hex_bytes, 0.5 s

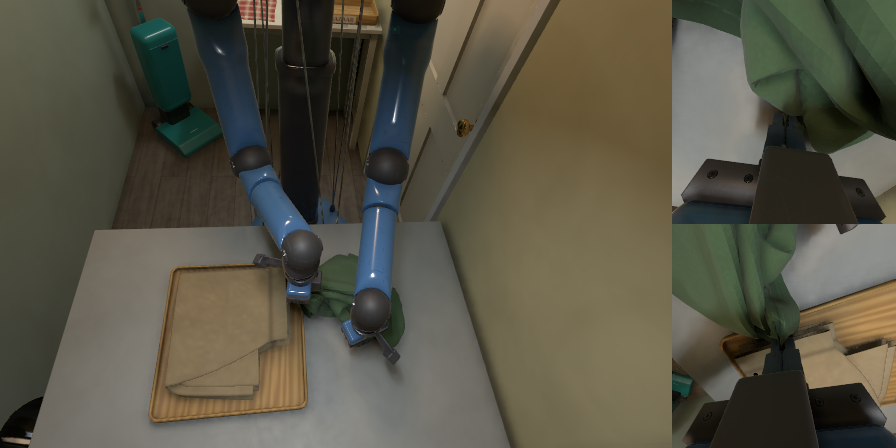R 0 836 359, 0 100 0, -5 0 -100, 5. L 158 915 288, 7 100 3, 90 -7 43, 6. Base. Camera 937, 9 82 56, 99 -10 0

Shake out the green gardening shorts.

800800800800800800FFF7EF8725D48D080F62AFDA800800800
